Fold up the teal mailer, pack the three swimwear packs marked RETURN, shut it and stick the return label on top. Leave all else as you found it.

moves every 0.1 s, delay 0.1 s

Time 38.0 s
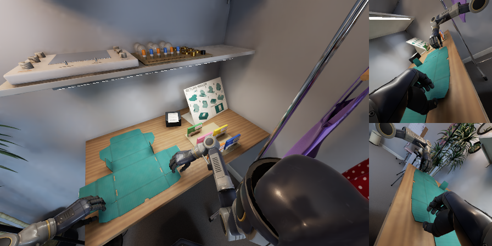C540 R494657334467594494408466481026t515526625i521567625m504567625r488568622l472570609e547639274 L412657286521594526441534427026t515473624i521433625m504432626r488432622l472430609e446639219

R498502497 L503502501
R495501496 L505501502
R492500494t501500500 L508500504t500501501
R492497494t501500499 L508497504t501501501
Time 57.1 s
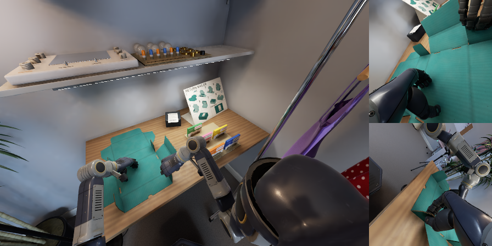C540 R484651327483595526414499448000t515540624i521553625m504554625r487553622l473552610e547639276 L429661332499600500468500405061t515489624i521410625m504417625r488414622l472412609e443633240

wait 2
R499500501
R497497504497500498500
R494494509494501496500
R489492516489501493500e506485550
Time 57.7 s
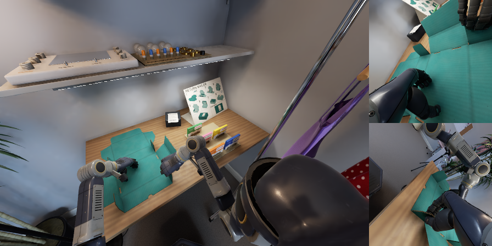C540 R484651328484595526414499448000t515539624i521553625m504553625r487552622l473551610e548638278 L429661332499600500468500405061t515489624i521410625m504417625r488414622l472412609e443633240

R485491523486500491500
R482494528484500490500 L500518494497501500500
R481498528484501490500
R481504527485501490500
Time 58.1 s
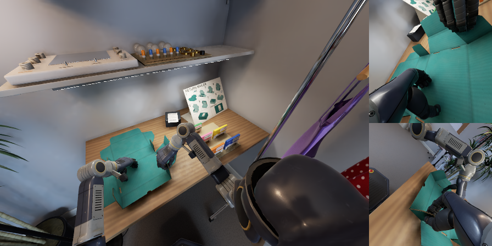C540 R479647334495600508415500448000t517539624i521553625m504553625r487552622l473551610e547629302 L429661332499600500468500405061t516489624i521410625m504416625r488414622l472412609e442633240

R483508525486501491500
R489506516491501494500t497514494i500493497m500497499r500497499
R495503507
hold
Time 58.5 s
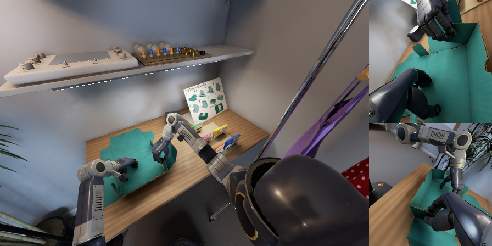C540 R474649343510598485414501448000t517539625i521553625m504553625r487552622l473551610e539619316 L429661332499600500468500405061t516489624i521410625m504416625r488414622l472412609e443633240

hold
R500496499502500506500t497511496i499495498m500498499
R503491495503500511500t499504499i500498500m500499500r500499500
R508480487504504514500t500499500i500501500m500501500r500501500l500501500
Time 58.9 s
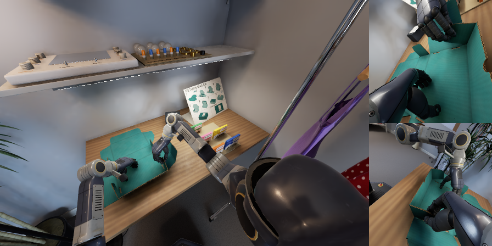C540 R473649343508598485414499448000t517539624i521553625m504553625r487552622l473551610e540619315 L429661332499600500468500405061t516489624i521410625m504416625r488414622l472412609e443633240

R512472478505509515500t500498500i500502500m500502500r500503500l500503500
R513476472503513514500t500497500i500504500m500503500r500505500l500504500
R511486469501515511500t500496500i500504500m500505500r500505500l500505500
R508497469500517507500t499489500i500512500m500511500r500514500l501513500
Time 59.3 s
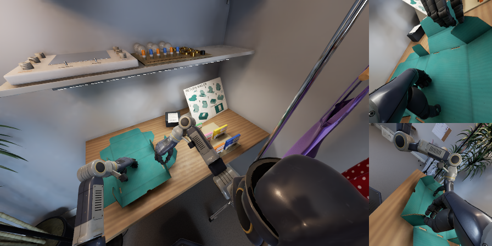C540 R477639335486599491411483458004t517537624i521555625m504555625r487555622l473553610e547629301 L429661332499600500468500405061t516489624i521410625m504416625r488414622l472412609e443633240

R505504470499518505500t499482500i500514500m500519500r501517500l499519500
R503507471499519504500t499476500i499520500m500521500r501520500l499526500
R501508473499519504500t499475500i500527500m500522501r501522501l498527498
R497511477499519504500i500521500m500516500l500519498
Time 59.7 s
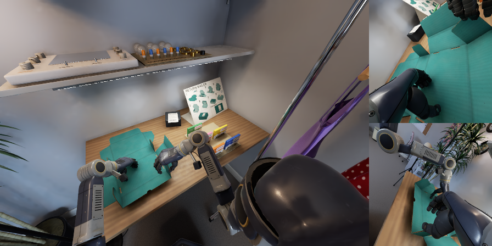C540 R479639324475597496405475480031t516523625i522568625m504571625r487570622l473569610e546639276 L429661332499600500468500405061t516489624i521410625m504416625r488414622l472412609e443633240

R493515481500519503500m500512500r500513499l501510498
R488519485500518502500
R484522488500517502500
R483530493500513502500
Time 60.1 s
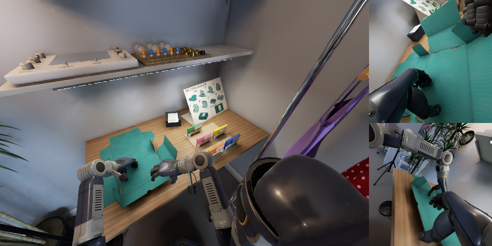C540 R477646314469595504406469512075t515502625i521592625m503592626r488592622l472594608e540638248 L429661332499600500468500405061t516488624i521409625m504416625r488414622l472412609e443633240

R483535499501508501500e493491474
R483522507501504500500
R483503513500502499500
R485492514498502493500
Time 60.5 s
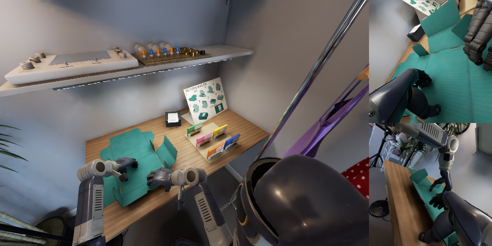C540 R470657314469595509409468525076t515502625i521592625m503593626r488593621l472594608e538635238 L429661333499600500468500405061t516488624i521409625m504416625r488414622l472412609e443633240

R486488513496503487500
R486486514495504484500
R486487516495505484500
R485489518495505485500
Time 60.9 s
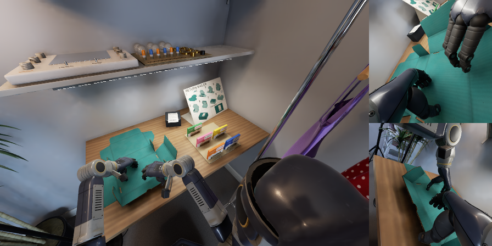C540 R464654319482598506406481529077t516501625i521592625m503593626r488593621l472594608e544640263 L429661332499600500468500405061t516488624i520409625m504416625r488414622l472412609e443633240

R483492519494505485500t498503500
R483499519494503484500
R484506517494501484500t497507501
R488515511494500486500t497509501
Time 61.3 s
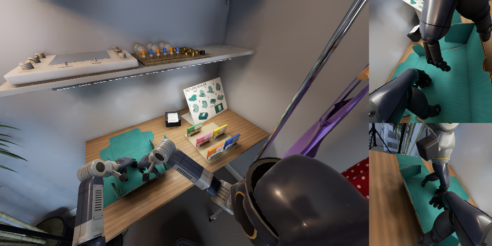C540 R458650327510599497407510536082t517496624i521592625m503593626r488593621l472594608e541632297 L429661332499600500468500405061t516488624i520409625m504416625r488414622l472412609e443633240

R493523504494500488500t497510501
R498526500495500490500t497510501
R500525499497500493500t498510501
R501517499498500496500t498509501
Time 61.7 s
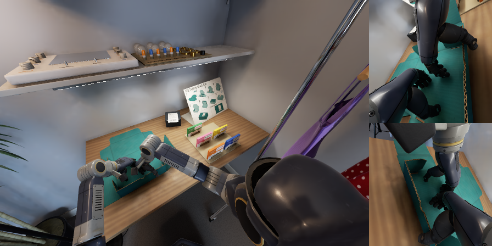C540 R456657330529595490411531535077t515499624i521591625m503592625r488593621l472594608e534626306 L429661332499600500468500405061t516488624i520409625m504416625r488414622l472412609e443633240

Ri499503500m500502500
Rt500507501i499504500
Rm501503500
Ri499505500 L500515495497500499500
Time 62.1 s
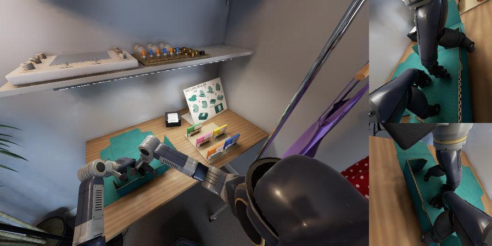C540 R455657330528595490411530535073t513502624i521590625m504590625r488593621l472594608e533627307 L429661333498600500468500405060t516487624i521409625m503415625r488414622l472412609e442633241

Rt501506500 L498498495500497496500t500505501i500503501m501498501r500499500l500499500
Ri499506500m500504500 L496479496503494492500t500508501i500501501m501496501r500496500l500497499
Rt501506501i499507500 L494464502505491489500t500507500i500498500m500496500r500495500l500496499
Ri499508500 L492464504504490487500
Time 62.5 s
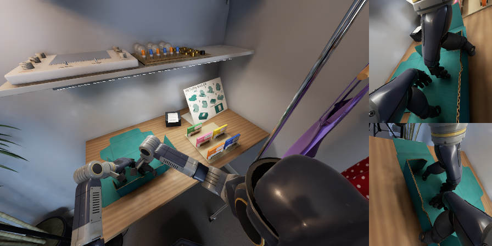C540 R455657330528596490411529535072t515502624i521589625m504591625r488593621l472594608e534627306 L429657331504600502473503404066t515492625i521411626m504413626r487413622l472410609e443633239

Ri499509499 L490474506503489486500
Rm500504501 L488484509501488486500m500499500
Ri499510499 L487491510500488486500t500501500
Rt500505501 L486493510500488485500
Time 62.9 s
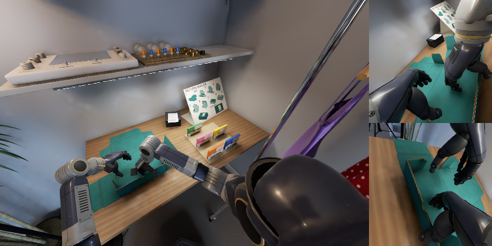C540 R455657330528596490411529535074t515502624i521589625m504592625r488593621l472594608e534627306 L426645333521597509489511401072t515496624i521409625m504410625r487409622l472408608e441632243

Ri499511499 L486494511500488485500
L486495511500488485500
Ri499512499 L486495511500488485500
L485495511500488486500
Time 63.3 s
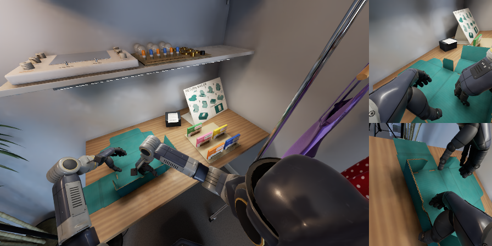C540 R455657330528596490411529535074t515502625i521589626m504592625r488593621l472594608e534627306 L421641338542589515512511401073t515497624i521409625m504409625r487409622l472408608e440629247

Ri499513498 L485494511500489486500
Ri499514498 L484494511499489485500
L483494511499488485500
Ri499515498 L483495511500488486500
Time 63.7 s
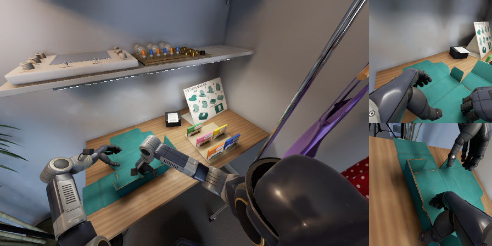C540 R455657330528596490411529535074t515502625i521589626m504592625r488593621l472594608e534627306 L415638343558578523531506405073t515497624i521409625m504409625r487409622l472408608e438627251

Rt499504500i499515497 L484496511500488486500
Ri499516497 L484497510500488485500
L483501509501489485500
Ri499517497 L484508506502490485500
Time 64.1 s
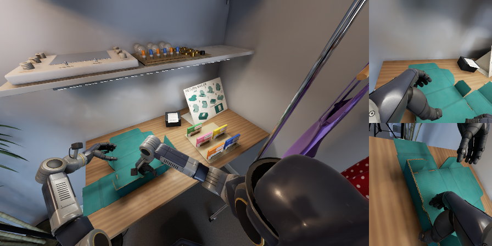C540 R456657330528596490411529535074t515502624i521589626m504592625r488593621l472594608e534627306 L409635348569564535548496412073t515497624i521409625m504409625r487409622l472408608e436624254

Rm499503501 L487521500503493487500
Rt499503500i498518496 L491529496504496490500
Rt499502500 L495522496
Ri499519496 L498509499501499498500
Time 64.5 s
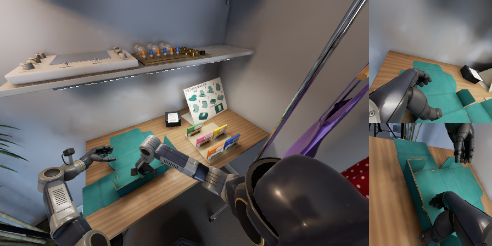C540 R456657330528596490411529535073t515503624i521589626m504592625r488593621l472594608e534627306 L404640349575550544555490417073t515497624i521409625m504409625r487409622l472408608e436625252

Ri499520496
Rt500502501m500504501
Ri499521495
Rt500502501
Ri499522495 L499502502
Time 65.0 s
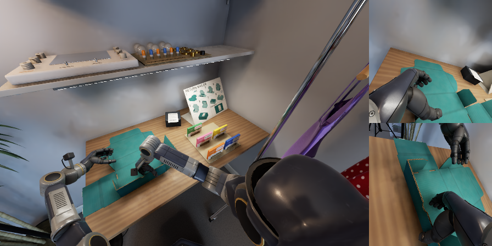C540 R456657330528596490411529535075t515501625i521590626m504593625r488593621l472594608e534627306 L403643348576546546556490418073t515497624i521409625m504409625r487409622l472408608e436626252

L498503503
Ri500521495m500503501
hold
Rt500503500i500521495
hold
Rt500503500i500522495 Lt500497500i500503500m500503500r500503500l500504501
L503503496t500488500i500511500m500512500r500511500l500512501
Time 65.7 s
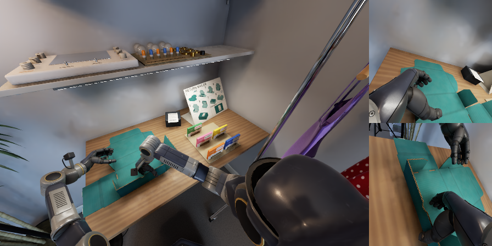C540 R456657330528596490411530535076t515502625i521591625m504593625r488593621l472594608e534627306 L403644349576546546556490418073t515497624i521409625m504409625r487409622l472408608e435625252

Rt500502500 L507503490501500500500i500512500m500512500r500511500l500511500
L509498485505500499500t500489500i500511500m500511500r500511500l500507499
Rt500501500m500502502 L510491483509500497500t500495500i500502500m500501500r500501500l500497499
Ri500523495 L512490480510500496500t500492499i500504499m500502499l500501500
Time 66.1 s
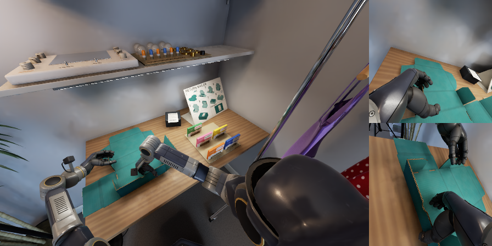C540 R456657330528596490411530535075t515502624i521591625m504593625r488593621l472594608e534627306 L405644346576546547556492418052t515487624i521420625m504420625r488417622l472419609e439628248

L513492478511500495500t500491498i500505499m500503499r500501499l501501500
Ri500523494m499503501 L514495477512501494500t501490498i500506499m500505499r500501500l501502500
L515499476512502494500t501491499i500506500m500505500r499501500l502503500
Ri500524493 L515505476512502496500t500506502i500497501m500499501r499510500l502506501
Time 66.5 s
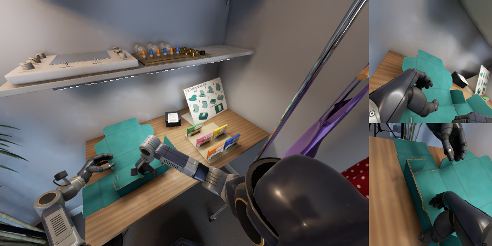C540 R456657330528596491411529535075t516502624i521591626m504592626r488593621l472594608e534627306 L410638337577534554557503418037t515477623i521426625m504424625r489413622l471416609e445634239

Rt499501500 L515510476512501497500t499509502r498513500
L515516477511501499500r498514499l501508501
L514521479509501501500i500499500r498516498l501507500
L511523484508501503500r498515498l501507500
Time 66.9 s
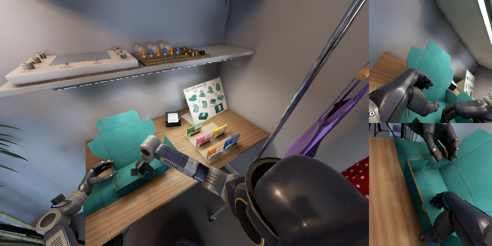C540 R455657330528596491411529535077t516501624i521594625m504593625r488593621l472594608e534627307 L416639326579519559555520419042t515481625i521424625m504425625r490418622l472419609e450638228

Rm499501501 L507523489506501503500r498511498
Ri501520495 L503517495503500502500
Rt498501500i501519495 Lr497501500l501500500
Ri501518495m500500501 Lt496505500r497499500l501499500
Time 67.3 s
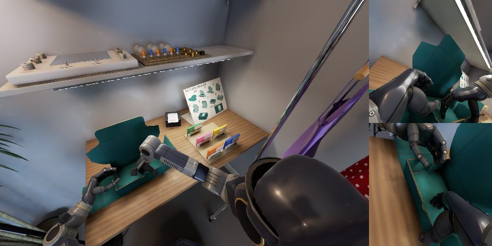C540 R455657330528596491411529535078t516501624i520595625m504594625r488593621l472594608e534627307 L420644320578517561554533422039t519478624i521424625m504424625r490432620l473426609e452639222

Lt494506500r496498501l501498500
Rt499502501i502517496 L499510502t494507500r496496501l500497500
Lt493508500r495495501l500497500
R503515499t499499501i502520496m500503501r500503500l500503499 Lr495494501l500496500
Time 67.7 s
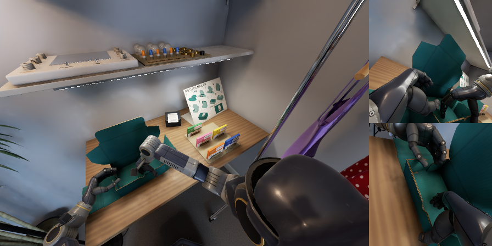C540 R455657330527596491411529535078t515501624i521595625m504593625r488593621l472594608e534627307 L420644320578517560553533422039t518478624i521424625m504424625r489431621l473425609e452639222

R506504495497499495500t499498501i502520495m500504501r500504500e501498503 Lt493509499r495493501
R509489492497499497500t499497500l500503499 Lt493508499r496493501l501497500
R509474496499496503500i501502498 Lt492507499r495493501
R510463502502492510500t501499499i499488503m500499499 Lr495493501l500497500
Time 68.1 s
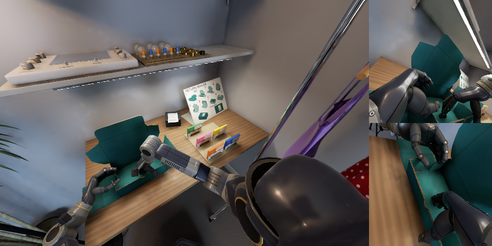C540 R457656329529595490411531535090t514499625i522611622m504597626r488596621l472596607e535627307 L420643320578516560553533422042t517481624i521424625m504424625r488428621l473423609e452639221

R513466510503489513500i499487502 Lt491505500r495493501
R517472518503488514500m500499499 Lr494493500
R521477525502487513500i500497499
R524480529502486512500 Lt491504499r494494500
